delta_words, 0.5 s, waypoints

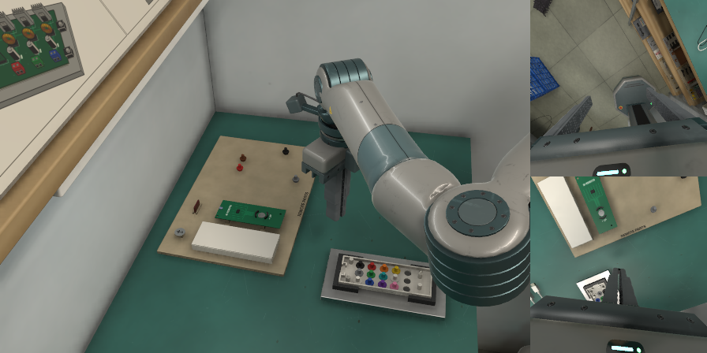R 92 708 723, 0 100 1, 72 -1 70, 5. L 592 461 160, 0 100 0, -76 0 65, 128. Base. Camera 785, -3 65 76, 100 5 0

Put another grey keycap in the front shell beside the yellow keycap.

R right 98 down 4 near 88 tipright 1 close 5 L right 1 tipaway 0 B500500500
